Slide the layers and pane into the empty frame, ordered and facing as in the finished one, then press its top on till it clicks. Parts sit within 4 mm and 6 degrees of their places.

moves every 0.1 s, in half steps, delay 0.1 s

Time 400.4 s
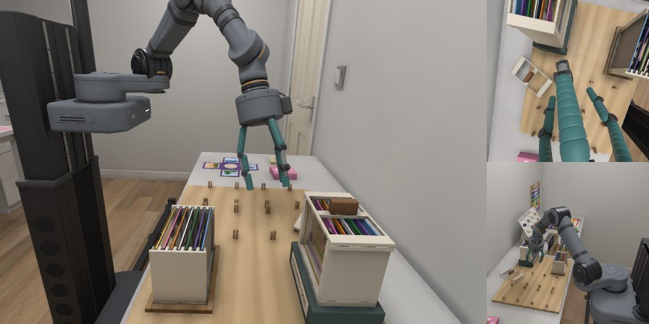C519 R522561389523593470447486416089e467456442

R599530520494458501500
R600532513494458501500
R601534510493458499500
R598534509493458499500
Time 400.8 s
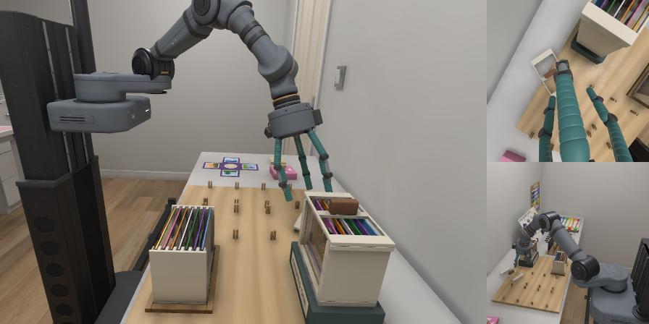C519 R544568394530592474477480405089e480465439

R591532508492462497500
R570524506494470496500
R546516504495480498500
R522506500
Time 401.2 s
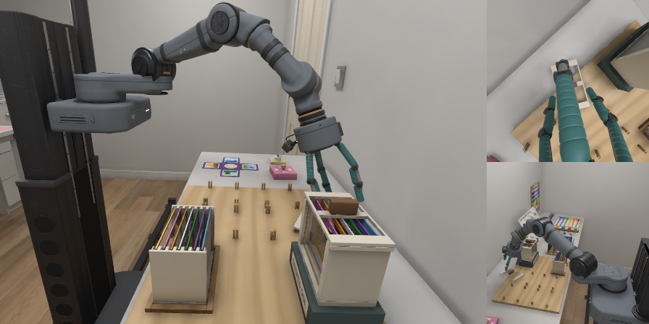C519 R561574396536591478502476403089e490475436

R506500499499498498500
hold
hold
hold
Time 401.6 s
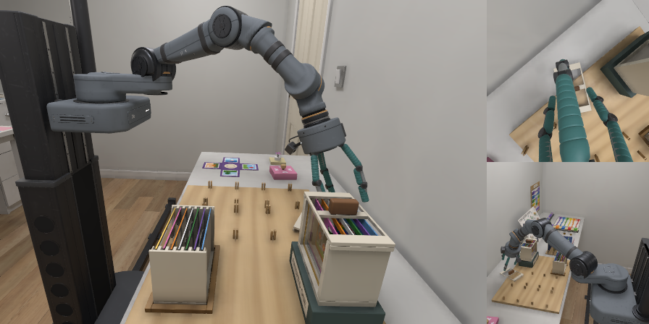C519 R563575396537590478504475403089e491477435

hold
R496524493499500498488
R494548487498498496500
R493562490
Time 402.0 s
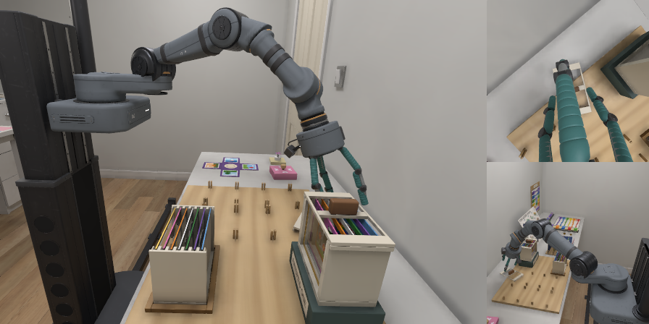C519 R562578395537590477504474403087e491478435

R494558496499500498460e502540499
R496540500499500498460
R497520504499500498460
R500506500500500500460
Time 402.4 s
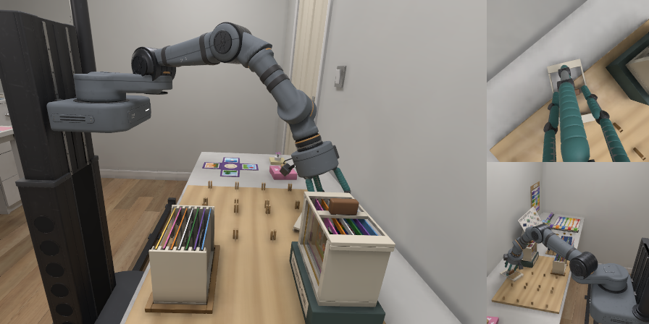C519 R561589394539589477504473404059e492486433

R500502500500500500460
R500502500500500500490
R500500500500500500490
R500500500500500500490
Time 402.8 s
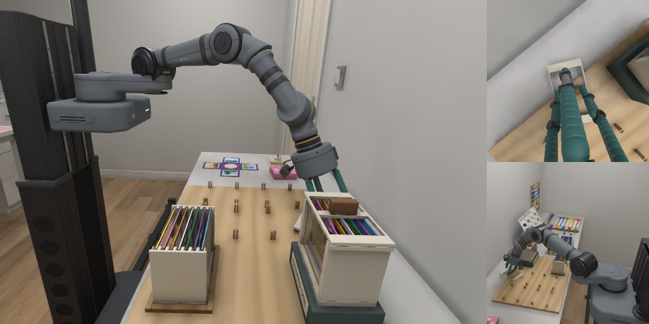C519 R561589394539589477504473404051e492486433

hold
hold
hold
R500478500
R496454500
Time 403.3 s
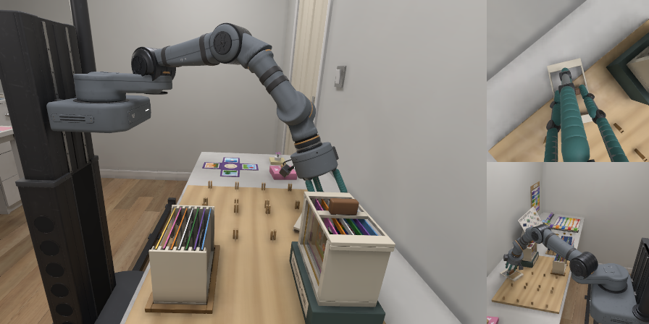C519 R561589394539589477504473404051e492486433

R482436500501506502500
R467428501503512501500
R445430501503520501500
R423438502502530504500
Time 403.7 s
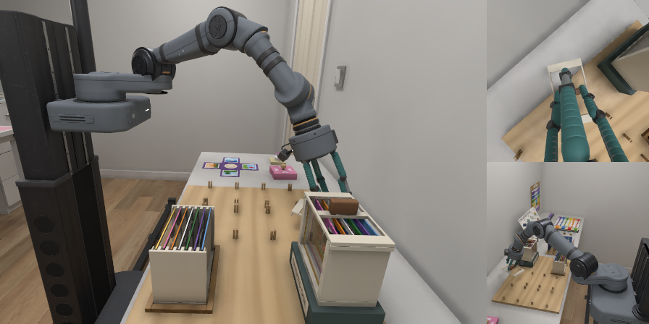C519 R556574394538589476498474403051e486472437

R412444499502536504500
R408448494502536504500
R404454487500536504500
R405458480499538503500
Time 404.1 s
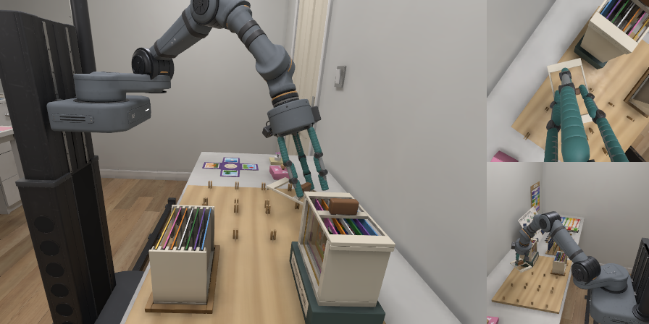C519 R540563394531590469477476406051e477462443

R404464474498538501500
R404470467498536501500
R404476460498536501500
R407480452497536499500
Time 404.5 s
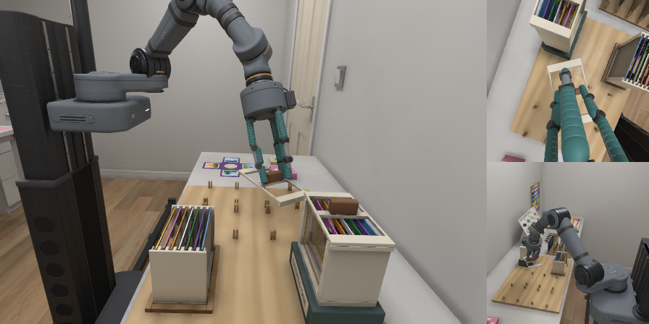C519 R519555389522590461453475415051e465455447

R408486445495536498500
R411490441495536498500
R414494440495536498500
R415498437494536496500
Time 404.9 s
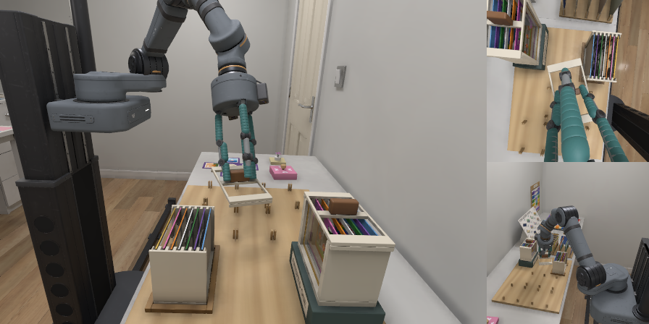C519 R499552377512588454432474432051e457452446

R419500440494534496500
R426500445494530496500
R447510460495520498500
R469518478
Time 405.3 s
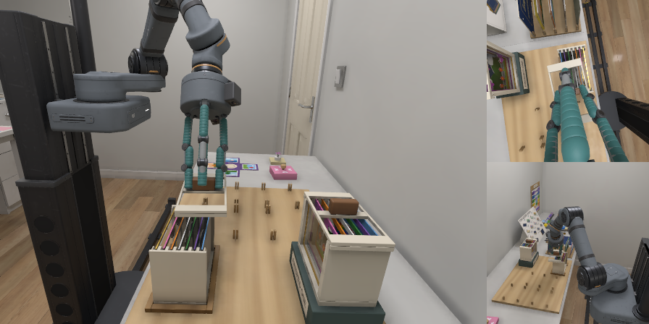C519 R481552364502586449416474452051e451454441

R488512490497502499500
hold
hold
hold
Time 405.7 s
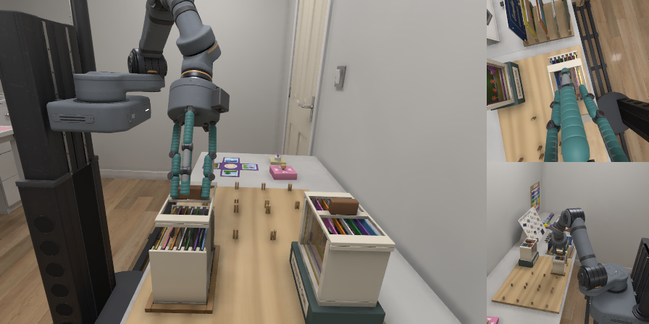C519 R477554361501585447414474456051e450456439

hold
R499506485498500501500
R500512469494500501500
R500514460493498499500
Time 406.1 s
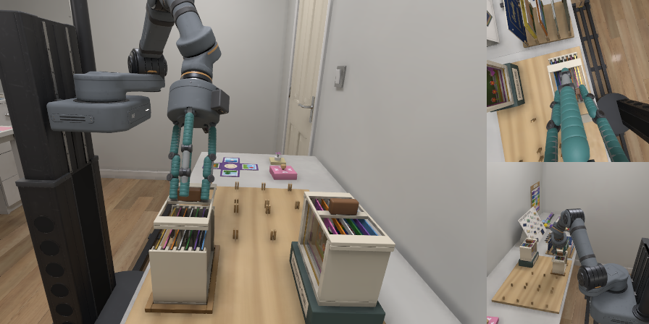C519 R477555359501584446414473456051e450457438

R498514461493498499500
R499514476495500498500
R502514490
R501510497
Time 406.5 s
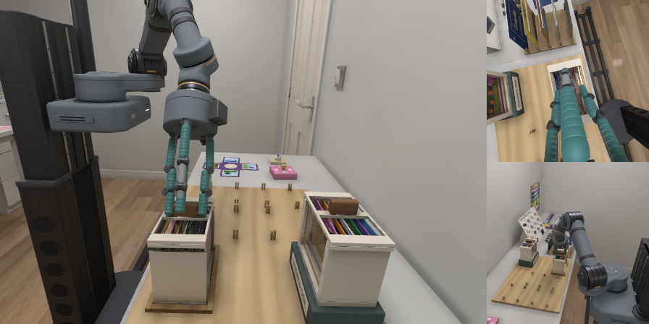C519 R477558352502582443414472457051e451462434

R500504496
R499504494504500500500
R500508496509500500500
R501512497507500501500
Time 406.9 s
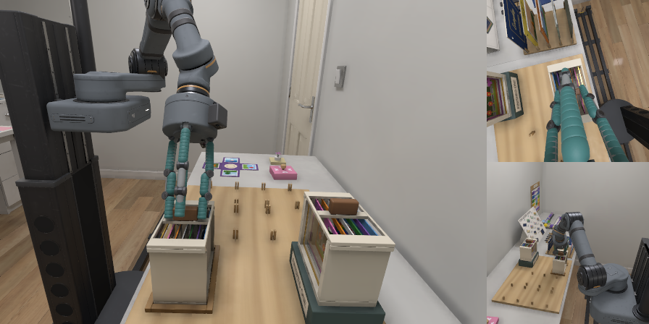C519 R477560351502583444414473457051e452463433

R501514502
R499514503
R499520503
R499526503502500499500
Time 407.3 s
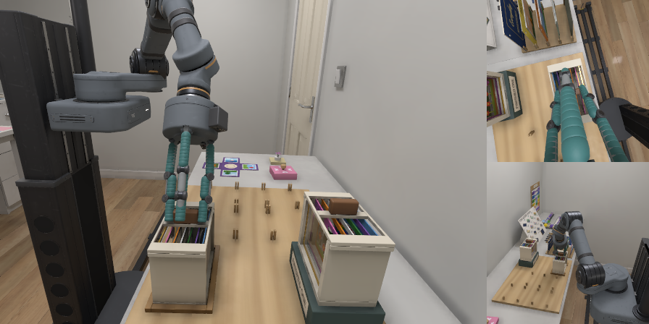C519 R477561351501584446414473456051e453463431

R501528502
R499530503
R498528501
R498520501
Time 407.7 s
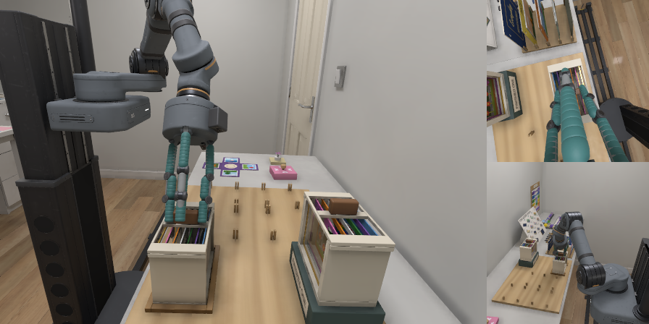C519 R477561351502584445414473456051e453463431

R499510503
R499502503
R499494503
R499492503
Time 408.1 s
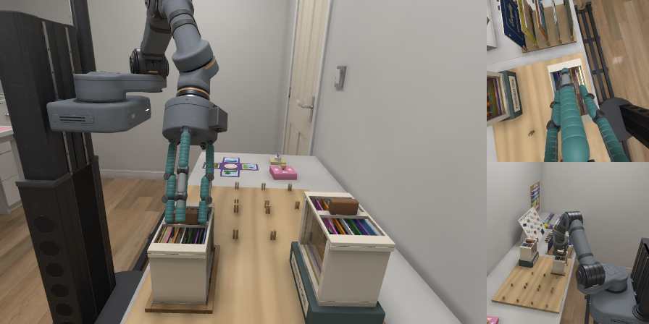C519 R477561351501584446414473456051e452463431

R500492500
hold
hold
hold
